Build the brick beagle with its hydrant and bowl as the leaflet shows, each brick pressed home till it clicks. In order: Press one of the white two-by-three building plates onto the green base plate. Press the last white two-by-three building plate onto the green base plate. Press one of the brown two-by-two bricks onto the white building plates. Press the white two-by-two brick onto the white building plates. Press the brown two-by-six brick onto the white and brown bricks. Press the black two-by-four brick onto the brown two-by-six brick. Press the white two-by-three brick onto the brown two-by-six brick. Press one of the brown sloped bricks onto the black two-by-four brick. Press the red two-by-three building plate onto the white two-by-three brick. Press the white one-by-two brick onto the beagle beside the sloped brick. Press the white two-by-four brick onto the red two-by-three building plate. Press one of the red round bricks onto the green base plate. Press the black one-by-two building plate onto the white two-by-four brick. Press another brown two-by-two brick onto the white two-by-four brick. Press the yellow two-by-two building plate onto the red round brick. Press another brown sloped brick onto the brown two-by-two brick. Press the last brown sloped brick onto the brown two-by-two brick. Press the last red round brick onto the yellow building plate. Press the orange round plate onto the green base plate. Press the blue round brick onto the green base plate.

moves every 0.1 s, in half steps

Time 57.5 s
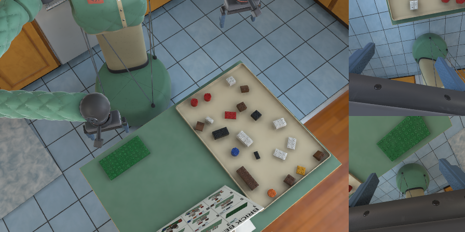C566 R437777354500600500402500478110e314740381 L553757456500600500402500478110e595696575

R497500501 L497500503
L499500502
L502502501
L504502500499500502500
L510502498497500503500
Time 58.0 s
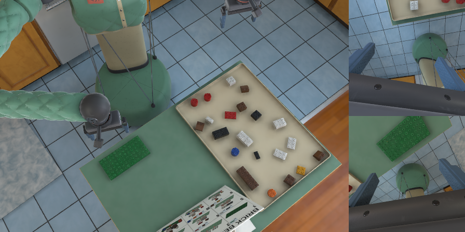C566 R437777354500600500402500478110e314740381 L554757455499600500402499478110e595696575

L515502496497500503500
L519504493497500503500e514524489
R497502503 L522508490496500505500e518532490
L528508486495500506500e518536489
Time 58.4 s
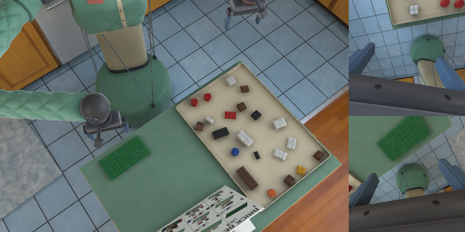C566 R437777354500600500402500478110e314740381 L558758453496600497402495478110e597701576

L533510486495500506500e519540491
L535514485495500506500e521546488
L537516482495500506500e523552482
L541518477494500508500e525558483
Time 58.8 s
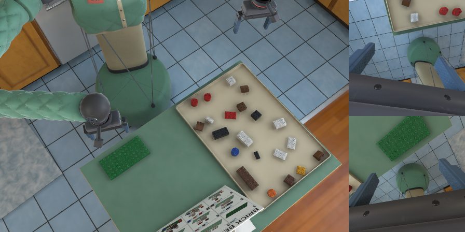C566 R437777354500600500402500478110e314740381 L565760450491599494403490479110e600710576

L544524476494502508500e525562478
L545528474494502508500e526568477
L544532470494502508500e528576471
L544536465492504507500e528580467
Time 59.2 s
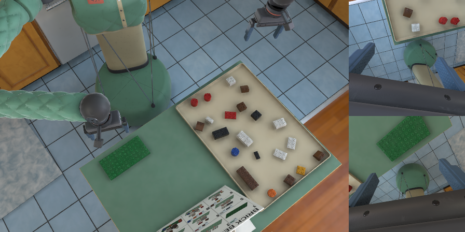C566 R437777354500600500402500478110e314740381 L577766443483598489404481481110e604722574

L543540462492506507500e526580461
L540544459494506508500e525580454
L538548456495506506500e524580447
L536552450495508506500e522576442
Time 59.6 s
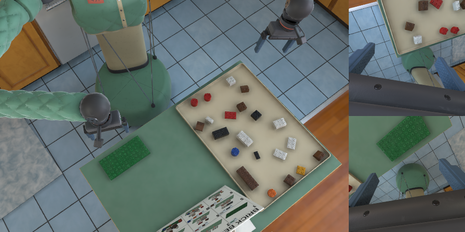C566 R437777354500600500402500478110e314740381 L586776434476596485404474486110e609736568

L533552447495508506500e522574437
L527554444496510505500
L522554437497512503500
L518558436497512503500
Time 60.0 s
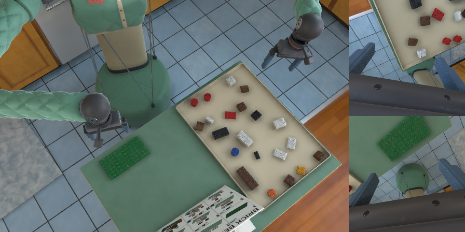C566 R437777354500600500402500478110e314740381 L593787421471594485405469494110e612749555

L514556434497512501500e510554419
L509554432498512499500e506546413
L506548428499514497500e504538409
L502548428499516497500e500536408
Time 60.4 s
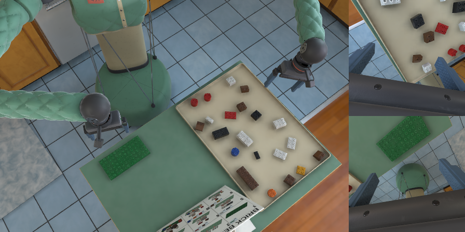C566 R437778354500600500402500478110e314740381 L596798408468594486405468502110e614758540

L498542427498516495500e497526409
L496540426499516493500e494518405
L495534428499516493500e492512406
L495530430500516491500e489504407
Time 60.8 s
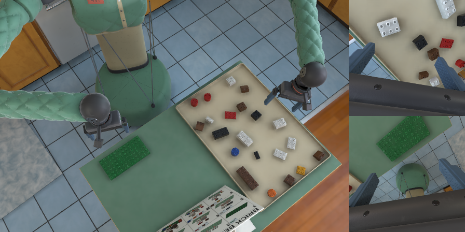C566 R437778354500600500402500478110e314740381 L596808390470595491405472516110e613762522

L496524432500516491500e487500408
L495518434500516489500e484496409
L494514436501514487500e482488413
L497508439499514487500e482484419
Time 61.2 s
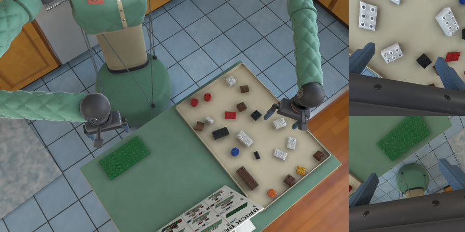C566 R437778354500600500402500478110e314739381 L596813375476597495406478527110e610760505

L498502446499514487500e480486423
L499498449501512487500e478478422
L498494451501512487500e477476428
L500490456501512487500e477478430
